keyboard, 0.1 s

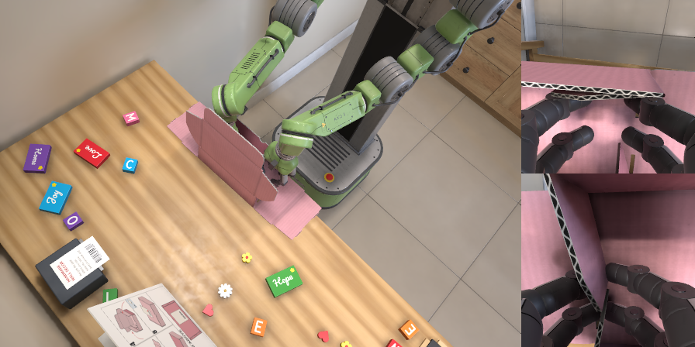R 16 1125 654, -6 100 6, 74 9 -67, 0, tips 19 -9 145, 18 4 144, -18 2 143, -18 -11 144. L 176 1106 564, -9 99 8, 74 12 -66, 25, tips 18 20 146, 18 -21 147, -18 -20 147, -18 20 146. Base. Camera 1140, 11 89 45, 99 -13 0

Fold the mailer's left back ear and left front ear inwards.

L> d17 s16 x1
